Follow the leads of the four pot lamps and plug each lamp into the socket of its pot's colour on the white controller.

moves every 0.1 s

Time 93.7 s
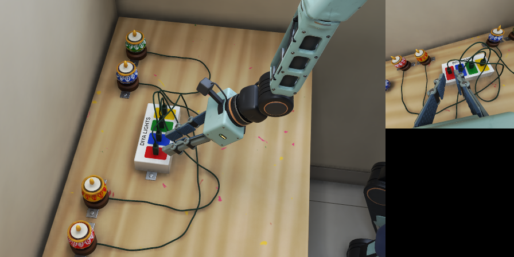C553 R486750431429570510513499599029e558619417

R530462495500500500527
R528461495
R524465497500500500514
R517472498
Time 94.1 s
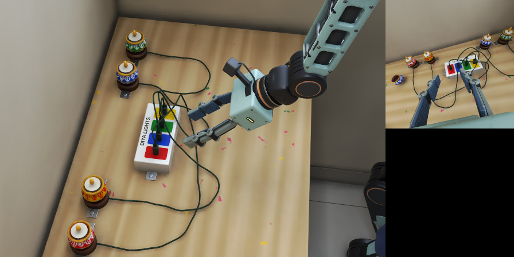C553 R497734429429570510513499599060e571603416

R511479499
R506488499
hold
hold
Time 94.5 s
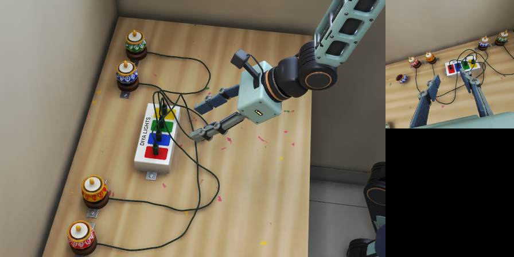C553 R500729429429570510513499599060e576597416

R499500500
hold
hold
hold
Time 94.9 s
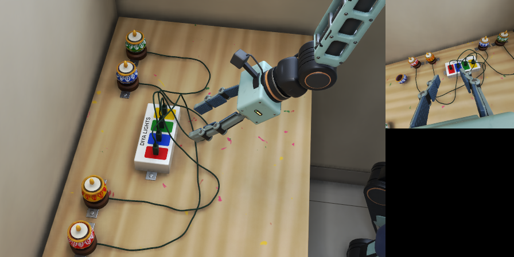C553 R500729429429570510513499599060e576597416

hold
hold
hold
hold
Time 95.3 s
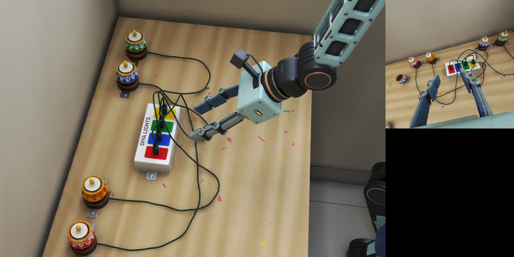C553 R500729429429570510513499599060e576597416

done
